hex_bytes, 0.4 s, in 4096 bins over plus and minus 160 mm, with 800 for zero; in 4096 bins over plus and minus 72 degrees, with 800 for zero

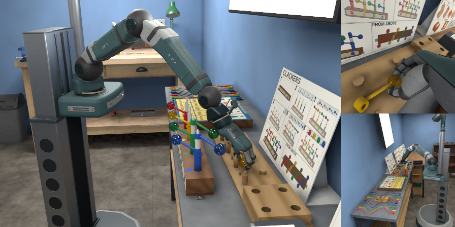R 224 509 1002, 20 95 24, 48 12 -87, 26, tips 15 25 124, 25 66 125, 6 67 125. Base. Camera 541, -1 32 95, 100 2 0

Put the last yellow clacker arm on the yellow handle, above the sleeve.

8807ED6A6800800800E0B800800800800800800800800800800800800
